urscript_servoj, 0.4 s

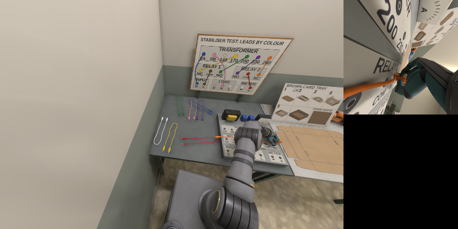R joints 11 79 -28 56 126 -42 -131, 510 -401 56, -54 -62 -57, 75 -66 0, 0, tips 11 31 91, 15 51 92, 5 38 53. Torso joints 597. Base. Camera 13 178 764, 62 17 -77, 26 -97 0
servoj([0.1916, 1.3769, -0.4898, 0.9693, 2.2007, -0.7310, -2.2812])
rq_move(254)
set_thumb([0.011, 0.031, 0.091])
set_index([0.015, 0.051, 0.092])
set_middle([0.005, 0.038, 0.053])
set_torso([0.597])
set_base([0.000, 0.000, 0.0000])

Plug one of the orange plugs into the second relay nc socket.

servoj([0.1942, 1.3689, -0.4871, 0.9703, 2.1991, -0.7323, -2.2870])
rq_move(224)
set_thumb([0.014, 0.021, 0.091])
set_index([0.014, 0.057, 0.092])
set_middle([0.005, 0.036, 0.062])
set_base([0.000, 0.000, 0.0002])
